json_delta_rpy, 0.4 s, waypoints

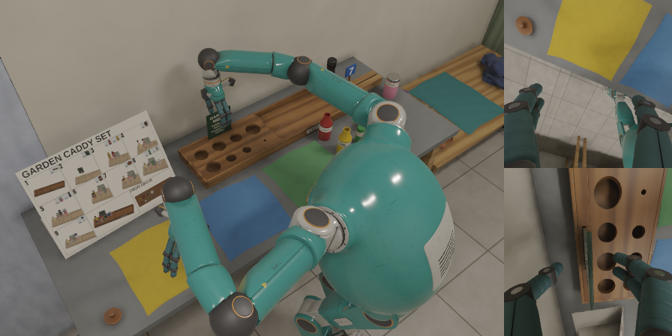R 634 -130 947, -7 0 -100, -93 36 7, 74, tips 0 -46 145, 12 45 147, -12 45 147. L 341 393 1024, 1 0 -100, 0 -100 0, 126, tips 0 75 145, 12 -74 147, -12 -74 147. Base. Camera -166 855 2074, 37 -56 -74, -84 -55 0

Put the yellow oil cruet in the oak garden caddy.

{"right": {"position": {"x": 0.0, "y": -0.1, "z": 10.4}, "grip": 0.59, "thumb": {"thumb_x": 0.0, "thumb_y": -0.3, "thumb_z": 0.0}, "index": {"index_x": 0.0, "index_y": 0.4, "index_z": 0.0}, "middle": {"middle_x": 0.0, "middle_y": 0.4, "middle_z": 0.0}}, "left": {"rotation": {"roll": 0.2, "pitch": 0.6, "yaw": 0.1}}, "base": {"forward": 0.2, "left": -0.5, "turn_left": 0.0}}
